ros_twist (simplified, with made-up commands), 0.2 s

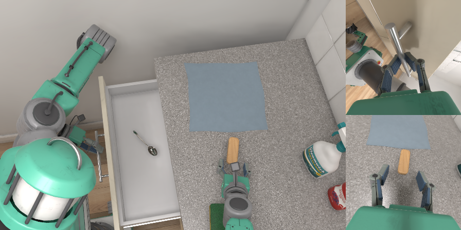R 546 137 237, 26 72 -64, 94 -34 0, 66. L 106 320 33, 71 -44 -55, 61 0 79, 9. Camera 280 -65 1289, 9 36 -93, 98 -18 3

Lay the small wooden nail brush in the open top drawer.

right_twist: {linear: {x: 0.002, y: 0.006, z: -0.005}, angular: {x: 0.00, y: 0.00, z: 0.00}}
right_gripper: {position: 0.066}
left_twist: {linear: {x: 0.000, y: 0.000, z: 0.000}, angular: {x: 0.00, y: 0.00, z: 0.00}}
left_gripper: {position: 0.000}
